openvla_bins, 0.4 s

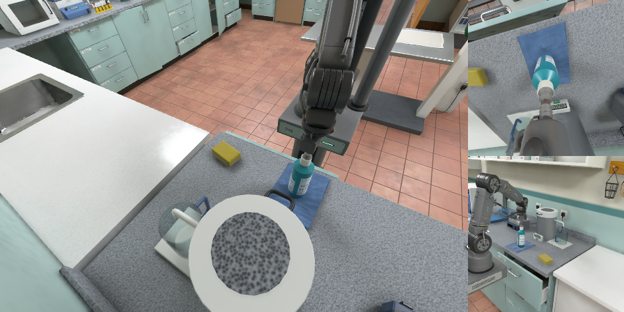R 193 1 549, 7 65 76, 84 38 -40, 0. Base. Camera 1505, -7 -65 -76

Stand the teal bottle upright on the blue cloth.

128 129 129 128 128 128 255 128 128 128
